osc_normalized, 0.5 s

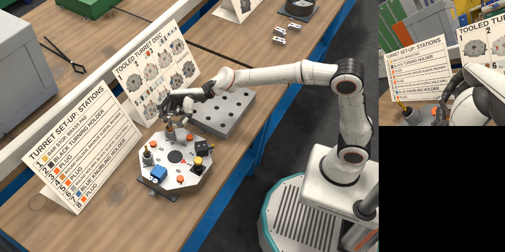R 754 242 149, 14 81 -56, 98 -18 -1, 1, tips 25 50 154, 26 81 156, 9 64 89, -15 61 79, -31 60 72. Base. Camera 329 1000 1223, 25 -57 -78, -92 -40 -1

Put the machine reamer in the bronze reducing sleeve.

[0.001, 0.002, 0.007, 0.000, 0.000, 0.000, 0.82, -0.001, -0.035, 0.000, -0.006, 0.055, 0.000, -0.006, -0.002, 0.081, 0.003, -0.024, 0.072, 0.000, -0.016, 0.041, 0.000, 0.000, 0.000]
